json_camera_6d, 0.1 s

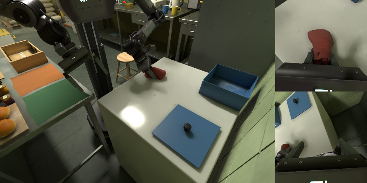R -180 -46 535, 52 75 41, -78 61 -12, 110. L 99 -101 797, 60 62 50, -9 67 -74, 37. Base. Camera 478, -4 -74 -67
{"right": {"position": [-0.180, -0.046, 0.535], "rotation": [0.342, 0.261, -0.903, -0.784, 0.610, -0.121], "gripper": 0.110}, "left": {"position": [0.099, -0.101, 0.797], "rotation": [0.793, -0.401, -0.460, -0.089, 0.670, -0.737], "gripper": 0.037}, "base": [0.000, 0.000, 0.000]}

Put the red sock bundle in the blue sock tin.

{"right": {"position": [-0.179, -0.045, 0.535], "rotation": [0.343, 0.262, -0.902, -0.784, 0.609, -0.121], "gripper": 0.110}, "left": {"position": [0.099, -0.100, 0.797], "rotation": [0.793, -0.400, -0.459, -0.089, 0.670, -0.737], "gripper": 0.037}, "base": [0.000, 0.000, 0.000]}
